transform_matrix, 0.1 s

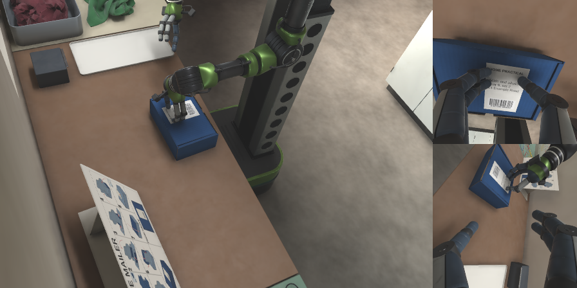R 371 -53 190, 41 74 -53, 50 29 81, 92, tips 0 -55 146, 12 54 147, -12 54 147. L 441 184 96, 2 0 -100, 14 -99 0, 44, tips 0 31 145, 12 -31 146, -12 -31 147. Base. Camera 819 1026 1223, -34 -48 -81, -90 40 14
right matrix: -0.757 0.505 0.414 0.371 0.602 0.294 0.742 -0.053 0.253 0.812 -0.527 0.190; gripper: 0.092; thumb: 0.000 -0.055 0.146; index: 0.012 0.054 0.147; middle: -0.012 0.054 0.147
left matrix: 0.990 0.142 0.017 0.441 0.142 -0.990 0.003 0.184 0.017 0.000 -1.000 0.096; gripper: 0.044; thumb: 0.000 0.031 0.145; index: 0.012 -0.031 0.146; middle: -0.012 -0.031 0.147
base: 0.000 0.000 0.000

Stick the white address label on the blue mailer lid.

right matrix: -0.757 0.505 0.414 0.372 0.602 0.294 0.742 -0.053 0.253 0.811 -0.527 0.190; gripper: 0.093; thumb: 0.000 -0.056 0.146
left matrix: 1.000 0.020 -0.002 0.405 0.020 -1.000 0.009 0.181 -0.002 -0.009 -1.000 0.104; gripper: 0.045; thumb: 0.000 0.032 0.146; index: 0.012 -0.030 0.146; middle: -0.012 -0.031 0.146
